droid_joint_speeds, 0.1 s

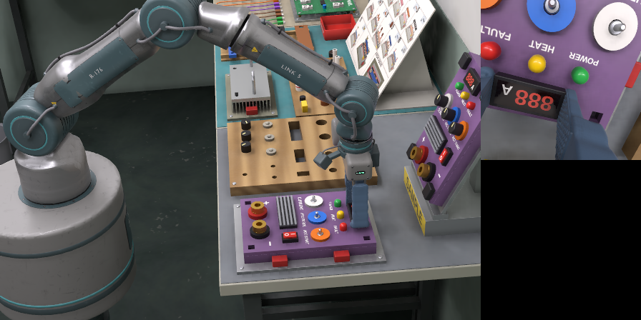R joints 33 47 75 5 59 -18, 595 -339 848, 3 8 -100, 29 95 8, 62. Torso joints 87. Base. Camera 1 -1546 1827, 24 81 -54, 94 -33 -7

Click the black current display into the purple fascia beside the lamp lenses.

[0.00, 0.01, -0.02, 0.00, 0.01, 0.01, 0.41, -0.001, 0.000, 0.000, 0.00]
